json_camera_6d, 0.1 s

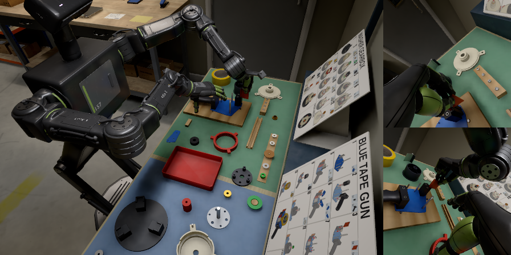R 69 -99 1010, 29 60 74, 85 -52 9, 96, tips 15 -12 123, 21 106 124, 4 106 125, -13 107 122, -28 104 102. L 247 -168 1126, 13 65 75, -48 70 -53, 0, tips 15 -41 124, 23 -54 125, 6 -53 125, -10 -43 55, -22 -42 51. Base. Camera 799, -7 -71 -70
{"right": {"position": [0.069, -0.099, 1.010], "rotation": [-0.442, -0.606, 0.662, 0.847, -0.524, 0.086], "gripper": 0.096, "thumb": [0.015, -0.012, 0.123], "index": [0.021, 0.106, 0.124], "middle": [0.004, 0.106, 0.125], "ring": [-0.013, 0.107, 0.122], "little": [-0.028, 0.104, 0.102]}, "left": {"position": [0.247, -0.168, 1.126], "rotation": [0.869, 0.290, -0.400, -0.478, 0.701, -0.530], "gripper": 0.000, "thumb": [0.015, -0.041, 0.124], "index": [0.023, -0.054, 0.125], "middle": [0.006, -0.053, 0.125], "ring": [-0.010, -0.043, 0.055], "little": [-0.022, -0.042, 0.051]}, "base": [0.000, 0.000, 0.000]}

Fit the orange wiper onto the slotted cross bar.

{"right": {"position": [0.069, -0.099, 1.010], "rotation": [-0.442, -0.606, 0.662, 0.847, -0.524, 0.086], "gripper": 0.096, "thumb": [0.015, -0.012, 0.123], "index": [0.021, 0.106, 0.124], "middle": [0.004, 0.106, 0.125], "ring": [-0.013, 0.107, 0.122], "little": [-0.028, 0.104, 0.102]}, "left": {"position": [0.248, -0.154, 1.141], "rotation": [0.869, 0.291, -0.399, -0.478, 0.700, -0.530], "gripper": 0.000, "thumb": [0.017, -0.054, 0.119], "index": [0.022, -0.047, 0.122], "middle": [0.005, -0.047, 0.122], "ring": [-0.010, -0.044, 0.055], "little": [-0.021, -0.041, 0.051]}, "base": [0.000, 0.000, 0.000]}
